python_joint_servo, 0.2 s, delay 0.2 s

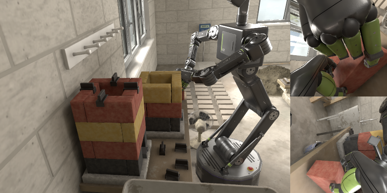R joints 15 76 -66 126 0 -16 2, 336 -230 94, 59 -7 -80, 14 99 2, 32, tips 16 15 125, 16 78 126, 6 44 63, -10 43 56, -22 42 51. L joints 57 -9 -92 66 44 -37 -20, 438 -243 89, 46 -6 -89, 14 99 0, 31, tips 15 -15 124, 15 -79 125, 6 -44 71, -10 -40 63, -21 -39 56. Torso joints 463. Base. Camera 888 1246 813, -16 -88 -44, -98 21 -7
right.servo_j([0.261, 1.330, -1.157, 2.193, -0.001, -0.274, 0.029])
right.gripper.move(0.032)
right.move_thumb(0.016, 0.015, 0.125)
right.move_index(0.016, 0.078, 0.126)
right.move_middle(0.006, 0.044, 0.063)
right.move_ring(-0.010, 0.043, 0.056)
right.move_little(-0.022, 0.042, 0.051)
left.servo_j([0.995, -0.152, -1.611, 1.156, 0.771, -0.639, -0.358])
left.gripper.move(0.031)
left.move_thumb(0.015, -0.015, 0.124)
left.move_index(0.015, -0.079, 0.125)
left.move_middle(0.006, -0.044, 0.071)
left.move_ring(-0.010, -0.040, 0.063)
left.move_little(-0.021, -0.039, 0.056)
torso.move(0.463)
base.move(0.000, 0.000, 0.000)

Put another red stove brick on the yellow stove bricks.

right.servo_j([0.322, 1.399, -1.169, 2.286, 0.081, -0.313, 0.001])
right.gripper.move(0.016)
right.move_thumb(0.013, 0.046, 0.117)
right.move_index(0.019, 0.047, 0.117)
right.move_middle(0.006, 0.045, 0.063)
right.move_little(-0.022, 0.042, 0.050)
left.servo_j([1.037, -0.130, -1.582, 1.245, 0.774, -0.708, -0.326])
left.gripper.move(0.016)
left.move_thumb(0.017, -0.045, 0.116)
left.move_index(0.019, -0.047, 0.116)
left.move_middle(0.006, -0.044, 0.066)
left.move_ring(-0.010, -0.040, 0.058)
left.move_little(-0.021, -0.040, 0.053)
